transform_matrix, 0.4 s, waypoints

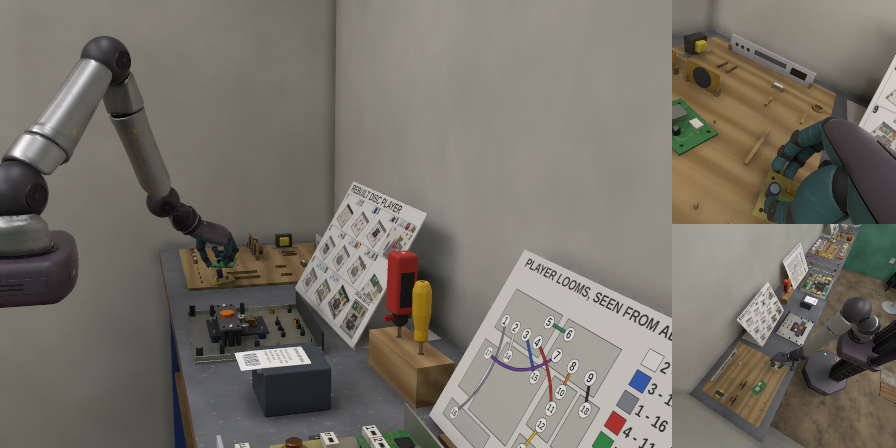R 467 399 881, 10 34 -94, 99 8 13, 26, tips 15 26 125, 24 67 125, 6 67 125, -10 40 66, -22 39 59. Base. Camera 254 -1436 1368, 27 94 -21, 96 -27 1
matrix: -0.118 0.988 0.098 0.467 0.938 0.079 0.336 0.399 0.325 0.132 -0.937 0.881; gripper: 0.026; thumb: 0.015 0.026 0.125; index: 0.024 0.067 0.125; middle: 0.006 0.067 0.125; ring: -0.010 0.040 0.066; little: -0.022 0.039 0.059
base: 0.000 0.000 0.000

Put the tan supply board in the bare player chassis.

matrix: -0.129 0.984 0.125 0.472 0.934 0.078 0.348 0.399 0.333 0.162 -0.929 0.857; middle: 0.006 0.067 0.126; ring: -0.010 0.040 0.065; little: -0.021 0.039 0.059
